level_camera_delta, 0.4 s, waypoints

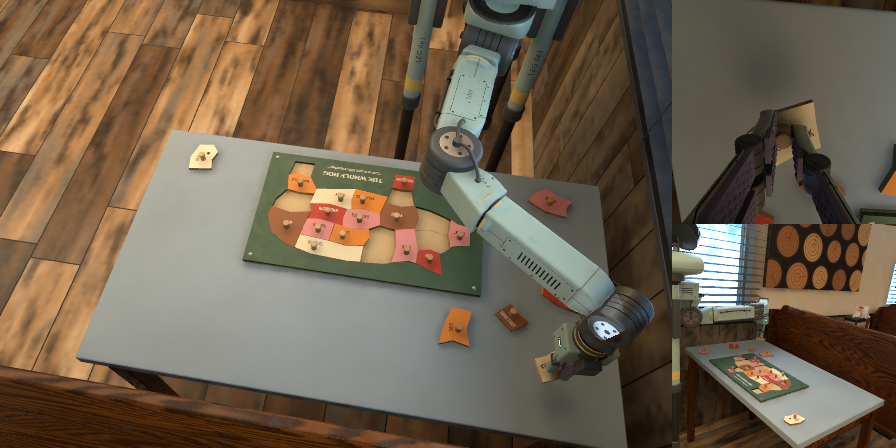R 422 985 281, 0 100 -1, -100 0 9, 12. Base. Camera 1069, 0 86 51, 100 0 0

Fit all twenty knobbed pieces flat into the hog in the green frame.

R414500617502522499496 B500500500
